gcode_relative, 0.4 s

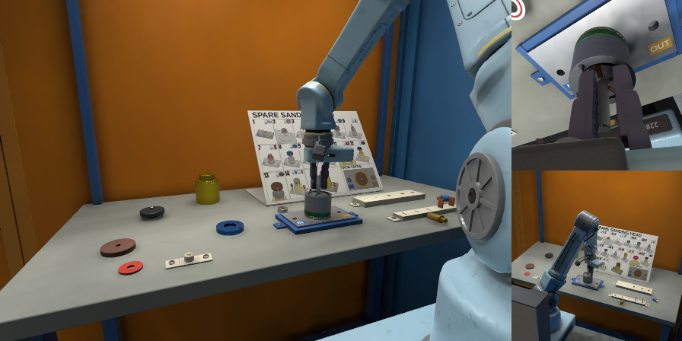R 486 -57 86, 1 0 -100, -29 -96 0, 13. Camera -29 265 229, 93 -31 -18, -32 -95 -1

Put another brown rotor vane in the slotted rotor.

G91 G1 X-0.7 Y0.9 Z8.0 A0.0 B0.0 C0.0 S12.0
